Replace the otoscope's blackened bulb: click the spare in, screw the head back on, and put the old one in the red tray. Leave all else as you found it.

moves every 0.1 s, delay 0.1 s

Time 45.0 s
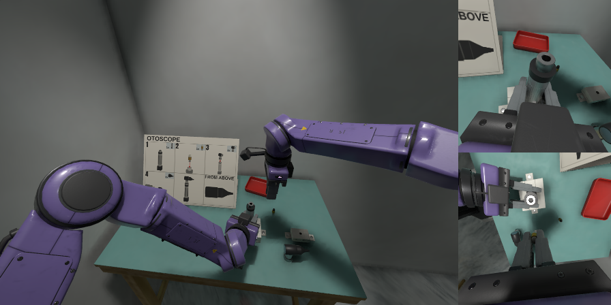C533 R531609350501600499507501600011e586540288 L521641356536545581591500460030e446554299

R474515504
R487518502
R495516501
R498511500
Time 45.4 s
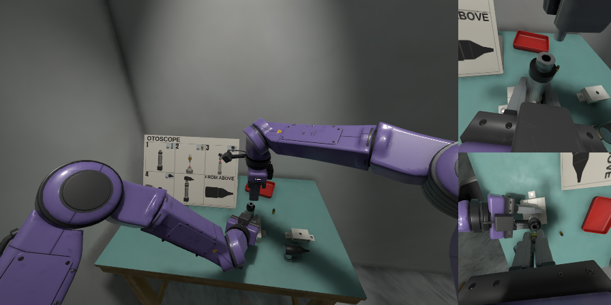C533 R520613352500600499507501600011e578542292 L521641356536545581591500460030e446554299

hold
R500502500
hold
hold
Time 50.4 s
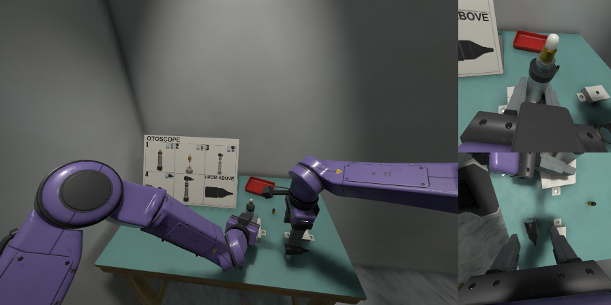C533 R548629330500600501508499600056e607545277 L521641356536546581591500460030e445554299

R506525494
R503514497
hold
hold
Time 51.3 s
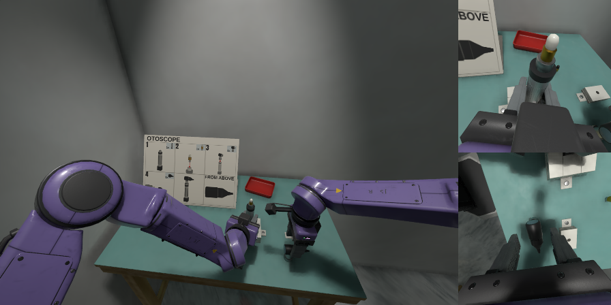C533 R551640328500600500508500600048e609548278 L521641356536546581591500460030e446554299

R501524500
R501524500
R500520499
R500512500
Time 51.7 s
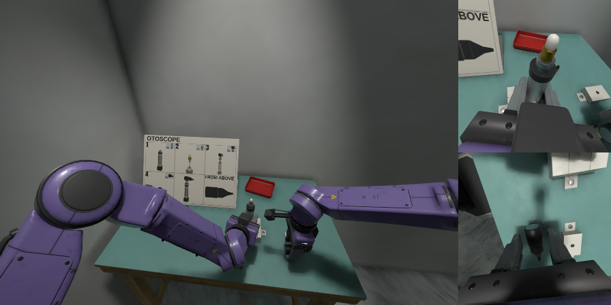C533 R551647328500600500507500600046e608551281 L521641356536546581591500460030e446554299

R500506500
hold
R500500500500500500460
R500500500500500500460
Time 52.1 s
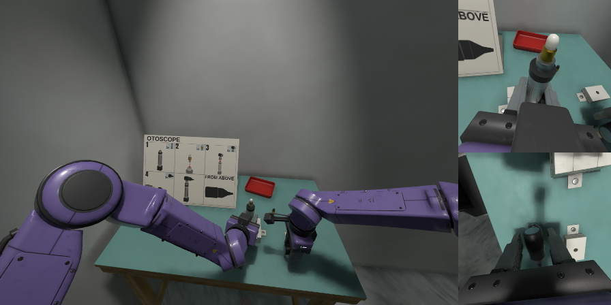C533 R551650328500600500507500600046e608552282 L521641356536546581591500460030e446554299

R499500500500500500460
R499500500500500500490
R500500500500500500490
R500500500500500500490
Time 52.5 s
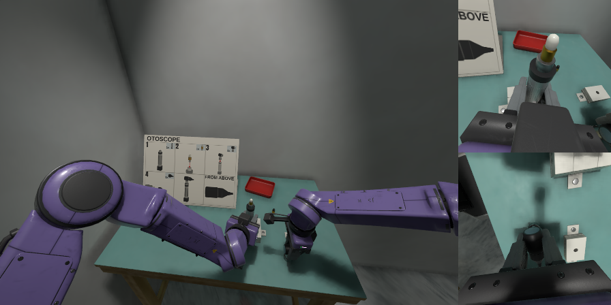C533 R551650328500600500507500600029e608552282 L521641356536546581591500460030e446554299

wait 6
R500494500
R499486500
R497472502
R493459505
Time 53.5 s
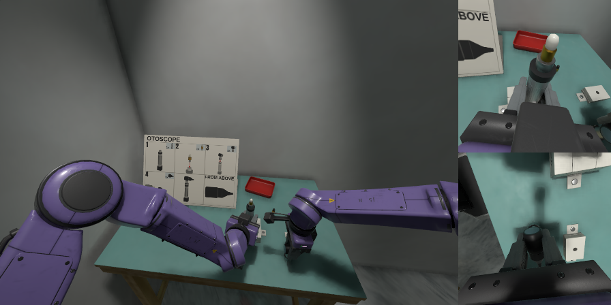C533 R551649328500600500507500600029e608552282 L521641356536546581591500460030e446554299

R486447511
R480439516
R476435519e477475499
R474434520
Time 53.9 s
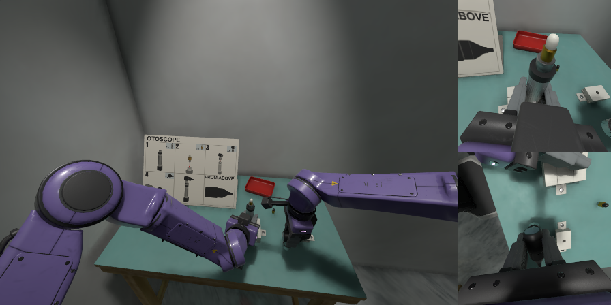C533 R547633331500600501507499600029e606546279 L521641356536545581591500460030e446554299

R473434521
R470437522
R463447528
R457461533
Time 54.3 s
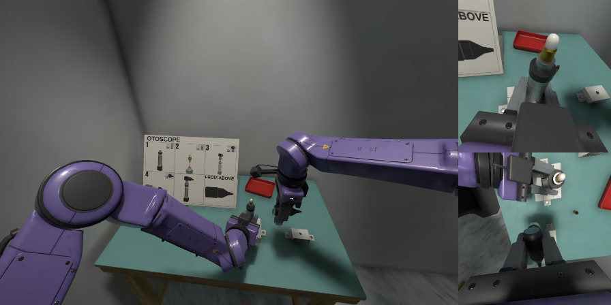C533 R538612338500600500507500600029e597539280 L521641356536545582591500460030e446554299

R455479535
R459492532500500500500
R471503523
R483508514
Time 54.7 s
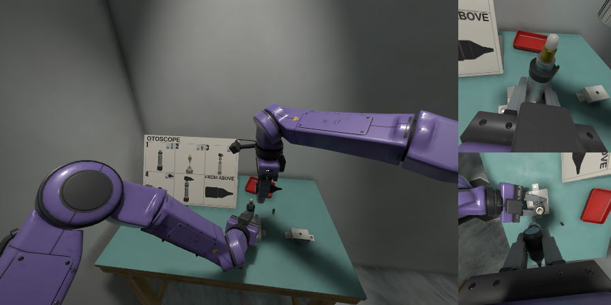C533 R524602348500600499507501600029e582537287 L521641356536546581591500460030e446554299

R493508506
R498505503
hold
hold
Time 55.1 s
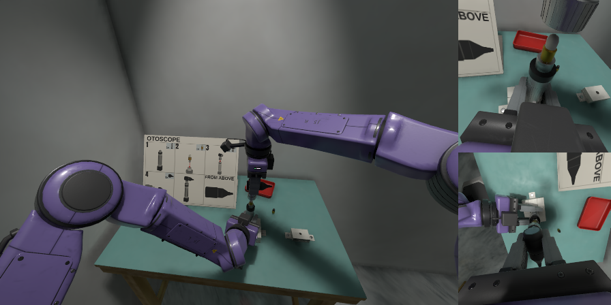C533 R520604352500600500507500600029e577539290 L521641356536546581591500460030e446554299

hold
R501503500500507500500
R501506499500515500500
R501509499500527500500
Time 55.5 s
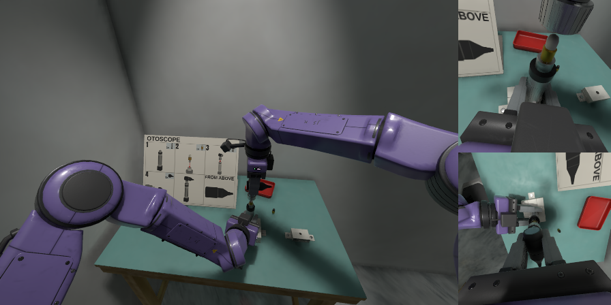C533 R520604352500600500511500599029e577539291 L521641356536546581591500460030e446554299

R500511500500536500500e498499499
R501511500500543502500e499498498
R501510500499545504500
R503509500499543507500
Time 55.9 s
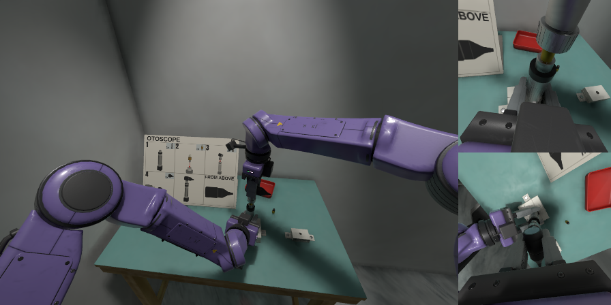C533 R520608352499600500549500587029e577539290 L521641356536546581591500460030e446554299

R504508499499538509500
R505507499499528509500
R504506499499517507500
R503506500500504504500
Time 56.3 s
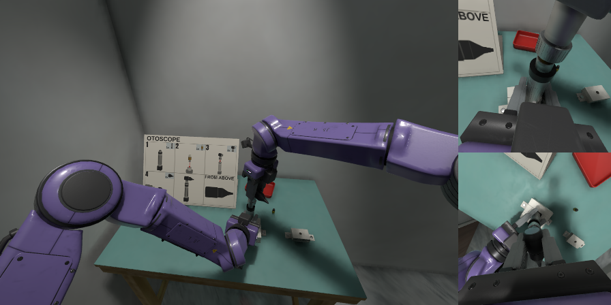C533 R521610352490600501579507560029e581540289 L521641356536546581591500460030e446554299

R502506500501493501500
R501505501502480499500
R500503500504469499500
R499503500505460498500
